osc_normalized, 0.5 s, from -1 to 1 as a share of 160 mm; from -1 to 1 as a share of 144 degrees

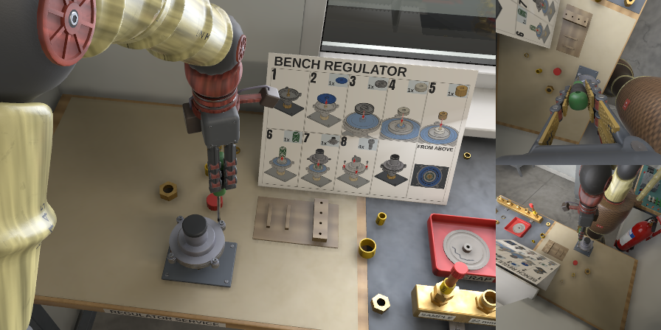R 486 -99 255, 1 0 -100, -95 -31 -1, 30. Camera -37 -179 950, 61 4 -79, 7 -100 1

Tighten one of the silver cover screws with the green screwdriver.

[-0.008, -0.015, -0.008, 0.003, 0.001, -0.214, 0.68]
